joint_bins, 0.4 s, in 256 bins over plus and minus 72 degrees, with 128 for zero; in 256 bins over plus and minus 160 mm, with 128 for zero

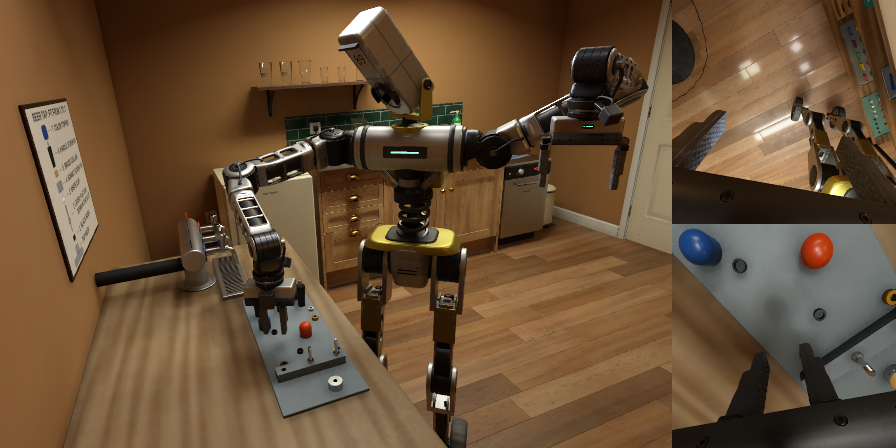R joints 78 43 -99 85 -97 73 30, 485 -232 88, -1 0 -100, -25 97 0, 31. L joints 1 118 19 108 123 -98 26, 331 374 423, 0 0 -100, 0 -100 0, 110. Torso joints 480. Base. Camera 1220 206 641, -88 -33 -34, -33 94 -5

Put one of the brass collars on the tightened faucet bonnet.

124 112 128 108 129 125 83 73 128 128 128 128 128 128 128 255 128 128 128 128
